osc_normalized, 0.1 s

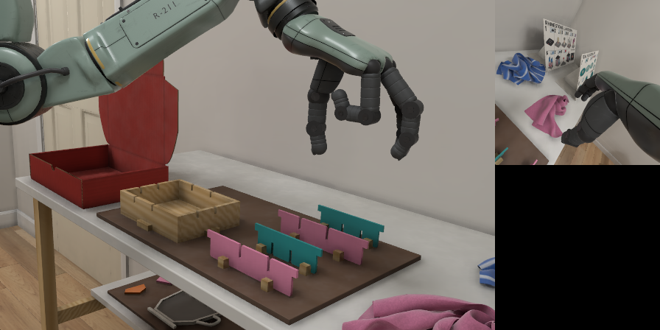R 283 -473 248, 1 -13 -99, -9 -99 12, 87, tips 20 2 149, 30 107 150, 8 110 150, -13 48 80. Camera -360 -644 375, 87 44 -24, 46 -89 3

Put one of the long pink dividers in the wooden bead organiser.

[0.022, 0.104, -0.059, -0.025, 0.045, 0.214, -0.18, 0.000, 0.022, 0.000, 0.000, -0.023, 0.001, 0.000, -0.022, 0.000, 0.000, 0.000, 0.000]
